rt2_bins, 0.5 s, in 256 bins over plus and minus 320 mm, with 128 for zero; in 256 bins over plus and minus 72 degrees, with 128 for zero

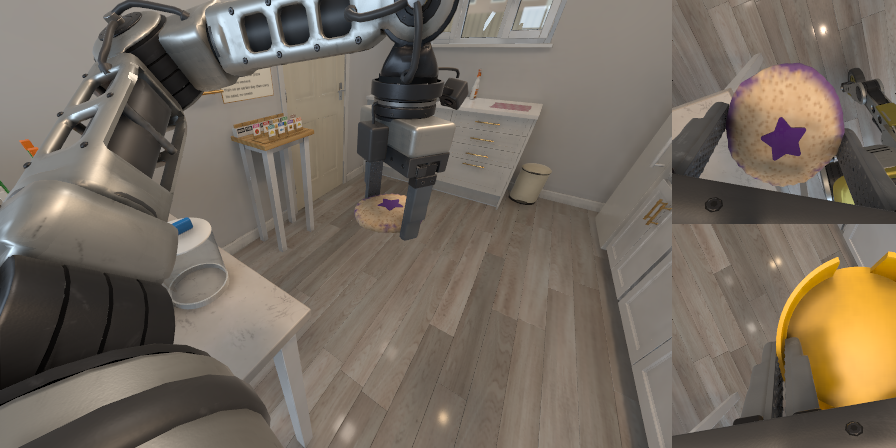R 527 -200 1223, 40 -5 -91, -13 -99 0, 5. L 360 201 1185, 0 0 -100, -44 -90 0, 84. Base. Head 43 36. Camera 104 60 1363, 60 55 -58, 68 -73 0

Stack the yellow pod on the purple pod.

0 128 128 128 128 128 128 255 128 128 128 128 128 128 63 71 126 135 128 128
